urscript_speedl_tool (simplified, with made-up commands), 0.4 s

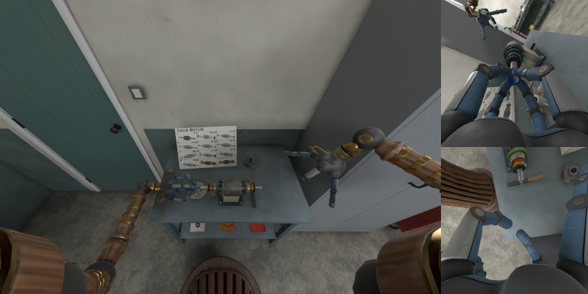R 397 608 378, -42 91 0, 76 35 55, 19, tips 0 -20 162, 143 0 161, 0 19 163, -146 0 157. L -159 781 419, 100 1 0, 0 32 -95, 25, tips 0 22 178, 22 0 178, 0 -23 178, -22 0 177. Base. Head 0 46. Camera 896, 0 72 69, 100 0 0

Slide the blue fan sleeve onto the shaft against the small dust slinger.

right: speedl(in_tool([0.000, -0.001, 0.000, 0.00, 0.00, 0.00]), a=5)
right: rq_move(230)
right: set_thumb([0.000, 0.000, 0.000])
right: set_index([0.000, 0.000, 0.000])
right: set_middle([0.000, 0.000, 0.000])
right: set_ring([0.000, 0.000, 0.000])
left: speedl(in_tool([0.002, -0.001, 0.057, 0.01, 0.02, 0.00]), a=5)
left: rq_move(241)
left: set_thumb([0.000, 0.000, 0.000])
left: set_index([0.000, 0.000, 0.000])
left: set_middle([0.000, 0.000, 0.000])
left: set_ring([0.000, 0.000, 0.000])
set_base([0.000, 0.000, 0.000])
set_head([0.00, 0.00])
